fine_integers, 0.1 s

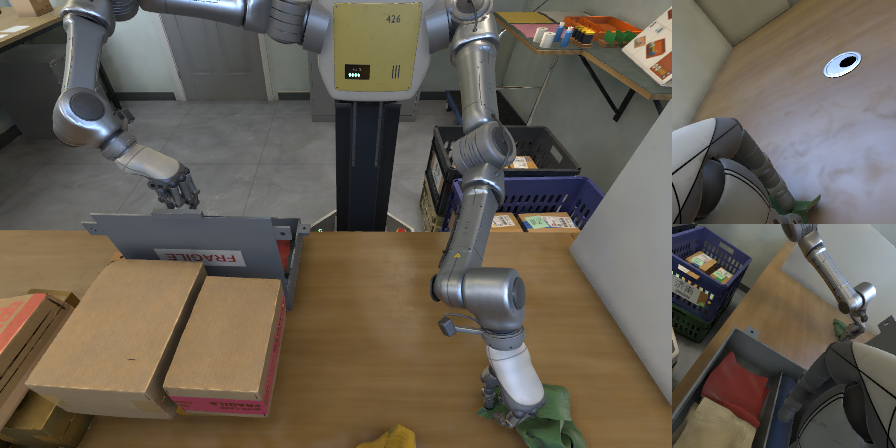R 543 -429 201, 0 0 -100, 15 99 0, 19, tips 14 26 135, 17 76 135, 6 47 81, -11 43 71. L 873 199 15, 0 0 -100, -91 -40 0, 0, tips 17 -40 133, 17 -62 134, 7 -47 73, -11 -45 65. Base. Camera 1099 -71 682, -72 -3 -69, -3 100 -1
54296,-42850,20119,2434,31297,-1,1913,1448,2596,13452,1668,7568,13545,632,4690,8053,-1078,4303,7121,87274,19909,1528,-26292,17128,-19,0,1681,-3958,13334,1735,-6173,13420,733,-4733,7325,-1075,-4461,6525,0,0,0

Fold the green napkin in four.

54350,-42851,20090,2435,31302,-10,1886,1411,2580,13450,1565,7596,13541,621,4678,8049,-1080,4302,7131,87181,19979,1182,-26322,17121,26,243,1618,-3715,13415,1738,-6355,13510,712,-4740,7590,-1075,-4371,6759,-3,13,4
